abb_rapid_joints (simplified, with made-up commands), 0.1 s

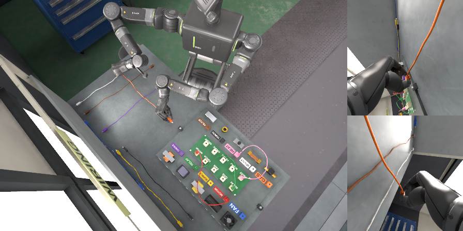R joints 112 79 -124 135 28 -111 60, 347 -492 46, -32 -72 -61, 92 -40 0, 1, tips 15 34 124, 17 57 126, 6 44 64, -10 41 57, -22 41 52. L joints 85 -7 -91 85 19 -111 39, 532 -55 46, 31 72 -62, -92 40 0, 3, tips 15 -33 124, 16 -56 126, 6 -45 64, -10 -41 58, -21 -41 52. Torso joints 193. Base. Camera 864 122 1169, -31 -14 -94, -38 93 -1
T_ROB_R: MoveAbsJ [111.6,79.4,-123.9,134.9,27.5,-111.4,59.7], v10, fine, tool0;
T_ROB_R: g_MoveTo 1.0;
T_ROB_R: Set_thumb [15.2,34.4,124.0];
T_ROB_R: Set_index [17.4,56.5,125.8];
T_ROB_R: Set_middle [6.4,44.2,63.6];
T_ROB_R: Set_ring [-9.9,41.2,56.6];
T_ROB_R: Set_little [-21.6,41.2,51.5];
T_ROB_L: MoveAbsJ [85.2,-7.0,-91.4,85.1,18.9,-111.1,39.4], v10, fine, tool0;
T_ROB_L: g_MoveTo 3.1;
T_ROB_L: Set_thumb [15.0,-32.5,124.1];
T_ROB_L: Set_index [16.0,-56.0,125.6];
T_ROB_L: Set_middle [6.2,-45.3,64.2];
T_ROB_L: Set_ring [-9.7,-41.2,57.7];
T_ROB_L: Set_little [-21.4,-40.8,52.1];
Set_torso [192.6];
Set_base [0.0,0.0,0.0];

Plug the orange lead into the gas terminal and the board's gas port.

T_ROB_R: MoveAbsJ [117.0,80.0,-118.9,137.1,33.2,-115.1,54.0], v300, fine, tool0;
T_ROB_R: g_MoveTo 0.0;
T_ROB_R: Set_thumb [18.1,51.2,118.0];
T_ROB_R: Set_index [19.6,38.7,118.6];
T_ROB_R: Set_middle [6.4,44.6,63.1];
T_ROB_R: Set_ring [-10.5,41.6,55.9];
T_ROB_R: Set_little [-21.2,41.2,51.4];
T_ROB_L: MoveAbsJ [90.5,-7.1,-88.8,86.9,23.9,-113.5,38.3], v300, fine, tool0;
T_ROB_L: g_MoveTo 0.4;
T_ROB_L: Set_thumb [16.0,-40.1,122.0];
T_ROB_L: Set_index [17.0,-49.0,123.6];
T_ROB_L: Set_middle [6.2,-45.3,63.9];
T_ROB_L: Set_ring [-10.7,-42.2,56.7];
T_ROB_L: Set_little [-21.1,-40.9,51.9];
Set_base [0.1,0.1,0.0];
